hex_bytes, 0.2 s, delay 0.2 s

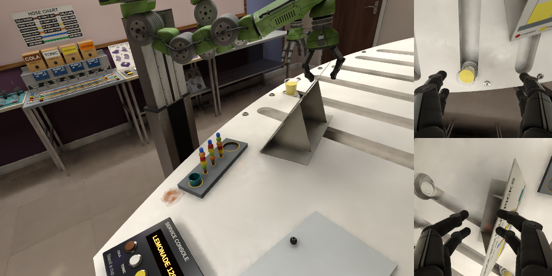R 356 296 796, 7 99 -12, -92 11 37, 49, tips 18 -33 146, 18 32 146, -18 32 147, -18 -32 147. L 420 361 1289, 0 100 0, -79 0 -61, 126, tips 18 74 147, 18 -74 147, -18 -74 147, -18 74 147. Base. Camera 595, -7 52 85, 99 14 0

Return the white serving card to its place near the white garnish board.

69F86080478B75D8FD997800800800800800800800800800800800800800800800800800800000800800800800800800800800800800800800800800800
